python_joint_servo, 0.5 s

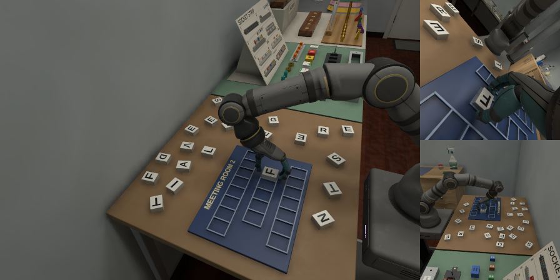R joints -2 43 18 69 -1 106 -162, 444 100 30, 0 1 -100, -100 -1 0, 48, tips 12 9 104, 18 71 105, 3 70 105. Torso joints 379. Base. Camera 362 580 556, 36 -67 -65, -90 -43 -6
arm.servo_j([-0.027, 0.746, 0.322, 1.198, -0.017, 1.841, -2.821])
arm.gripper.move(0.048)
arm.move_thumb(0.012, 0.009, 0.104)
arm.move_index(0.018, 0.071, 0.105)
arm.move_middle(0.003, 0.070, 0.105)
torso.move(0.379)
base.move(0.000, 0.000, 0.000)

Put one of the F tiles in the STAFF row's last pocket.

arm.servo_j([-0.031, 0.733, 0.326, 1.160, -0.018, 1.891, -2.809])
arm.gripper.move(0.021)
arm.move_thumb(0.013, 0.023, 0.104)
arm.move_index(0.018, 0.057, 0.105)
arm.move_middle(0.003, 0.059, 0.105)
